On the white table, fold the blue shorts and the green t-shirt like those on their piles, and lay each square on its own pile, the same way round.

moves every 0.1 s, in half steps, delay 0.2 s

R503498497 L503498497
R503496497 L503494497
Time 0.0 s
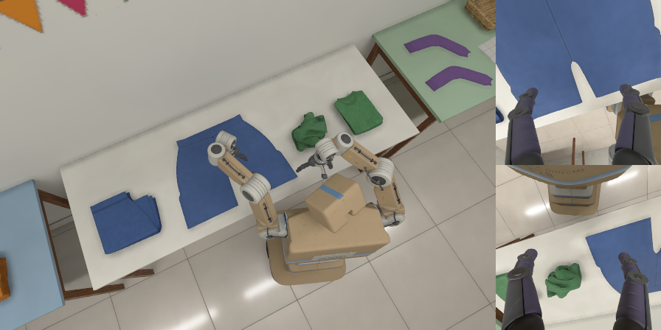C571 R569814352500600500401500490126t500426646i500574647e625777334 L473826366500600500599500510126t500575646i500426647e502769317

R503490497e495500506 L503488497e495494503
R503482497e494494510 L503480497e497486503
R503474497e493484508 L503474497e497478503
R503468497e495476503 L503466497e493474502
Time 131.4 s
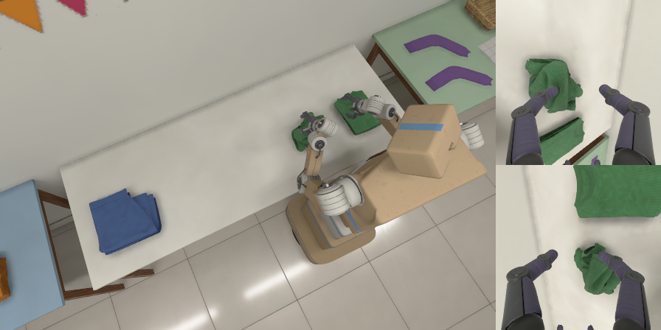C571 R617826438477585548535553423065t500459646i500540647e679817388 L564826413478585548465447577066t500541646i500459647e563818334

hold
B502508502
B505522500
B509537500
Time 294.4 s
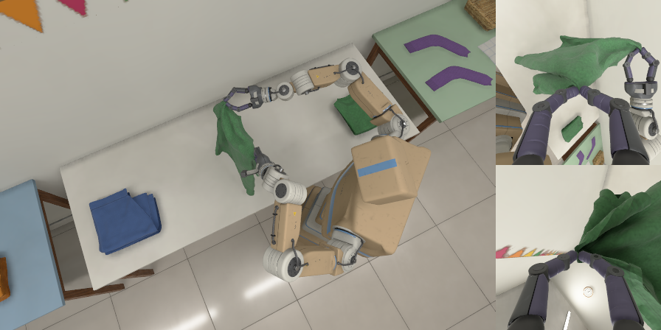C571 R475760406404526497522574436000t500491645i500507645e594746429 L504760345478576561481435574000t500510644i500494644e522721250

R538532515502502483500t500509496i500487494 L536532516499508486500
R539532516505502483500t500510495i500485493 L538534517498510485500
R538532517505502483500t500509496i500487494 L536534516499510483500
R538532517502502483500t500511495i500483492 L536532516499508483500
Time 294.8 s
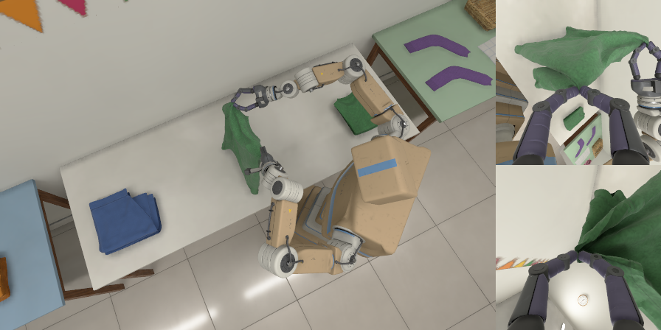C571 R482768410407538499530572437000t500491645i500507645e598746432 L511768349490578561479438576000t500510644i500494644e519725253

R538532515502500483500t500510495i500485493 L538534515498510485500
R538530515502500483500t500511495i500483492 L538534515499510486500
R538532515503502484500t500509496i500487494 L536534516499510483500
R536532516503502484500 L535532515499508483500
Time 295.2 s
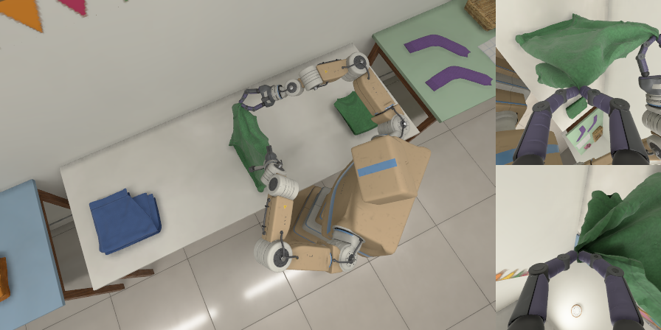C571 R490776414413549500538569438000t500491645i500507645e602745435 L519776353504580560477442578000t500510644i500494644e516729256

R538534515503502481500 L536534516499508486500
R538532515502502483500 L536532516499510486500
R539532516503504484500 L536534516499508486500
R541534517502504486500e512494505 L539536516499504489500
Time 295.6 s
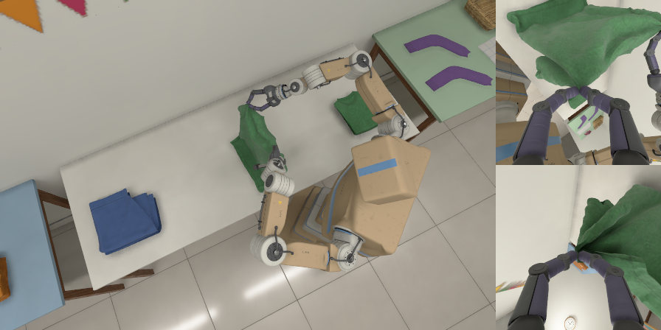C571 R498784418419559503546565439000t500491645i500507645e605745437 L527784357517579559476446580000t500510644i500494644e512735260

R541534517500506484500e509498505 L541536517499504489500
R541534517500506484500e506504505 L541536517499504489500
R539536516500506484500 L539536516499502489500
R539534516502506486500 L541536517499504489500
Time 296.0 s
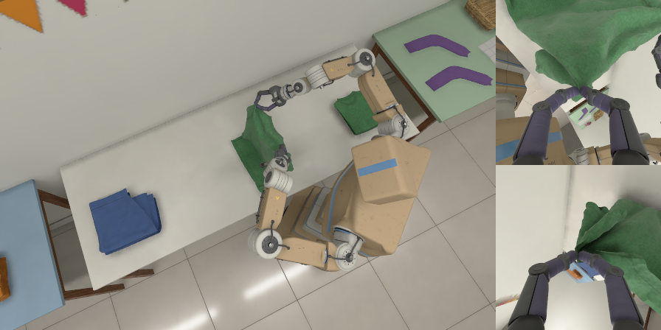C571 R507792422426568506550560438000t500491645i500507645e608745439 L535792361527578557474449582000t500510644i500494644e510741265

R541532514502506486500 L539534516499504489500
R542534516502506486500 L542536516499504489500e497526527
R539534516500506484500 L542536516501504490500
R539536516500506484500 L539536516501504490500
